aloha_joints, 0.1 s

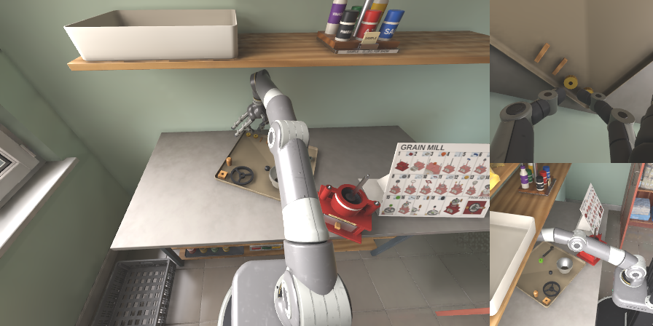R joints -1 61 10 35 -36 94 -125, 839 57 899, 10 2 -99, -23 97 0, 17, tips 0 -21 176, 30 124 157, 0 19 178, -30 125 157. Torso joints 635. Base. Camera 20 154 1504, 68 -3 -73, -4 -100 0
[-0.013, 1.067, 0.174, 0.607, -0.633, 1.641, -2.188, 0.11, 0.000, -0.021, 0.176, 0.030, 0.124, 0.157, 0.000, 0.019, 0.178, -0.030, 0.125, 0.157, 0.635, 0.000, 0.000, 0.000]

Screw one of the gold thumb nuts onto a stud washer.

[-0.014, 1.077, 0.174, 0.603, -0.631, 1.632, -2.183, 0.11, 0.000, -0.021, 0.176, 0.030, 0.124, 0.158, 0.000, 0.018, 0.179, -0.030, 0.125, 0.156, 0.635, 0.000, 0.000, 0.000]
